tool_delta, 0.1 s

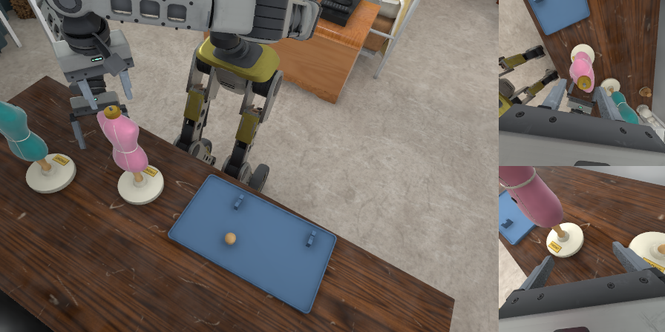R -331 694 516, 25 63 -73, -95 0 -32, 110. L -234 454 442, -2 100 0, -88 -2 -48, 56. Base. Camera 794, 7 84 54, 100 -8 0

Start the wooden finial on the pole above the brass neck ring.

R500500500 L533479506492496475500 B500500500
